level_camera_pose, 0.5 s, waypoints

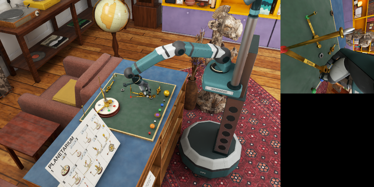R 12 1149 1290, 42 77 -48, 43 30 85, 11, tips 15 29 124, 15 66 125, 6 44 64. Base. Camera 1241, -3 66 75, 100 4 0
R503787573542577452543530585011t500500500i500500500m500500500 B500500500

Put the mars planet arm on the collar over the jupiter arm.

R488771571551571452479565573000t501519494i503482495m500501499
